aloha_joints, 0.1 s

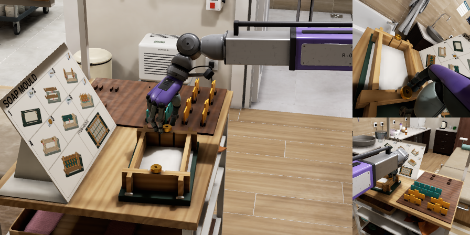R joints 16 87 155 33 -68 -65, 735 -97 82, 1 -1 -100, 76 65 0, 42, tips 15 19 122, 23 76 123, 6 76 123, -8 31 79, -18 32 70. Torso joints 699. Base. Camera 880 1364 851, -11 -89 -45, -99 11 1
[0.287, 1.515, 0.155, 0.571, -1.183, -1.130, 0.45, 0.015, 0.019, 0.122, 0.023, 0.076, 0.123, 0.006, 0.076, 0.123, -0.008, 0.031, 0.079, -0.018, 0.032, 0.070, 0.699, 0.000, 0.000, 0.000]

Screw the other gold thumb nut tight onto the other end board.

[0.299, 1.520, 0.202, 0.641, -1.448, -1.494, 0.45, 0.015, 0.019, 0.122, 0.023, 0.076, 0.123, 0.006, 0.076, 0.123, -0.008, 0.031, 0.078, -0.018, 0.033, 0.071, 0.699, 0.000, 0.000, 0.000]
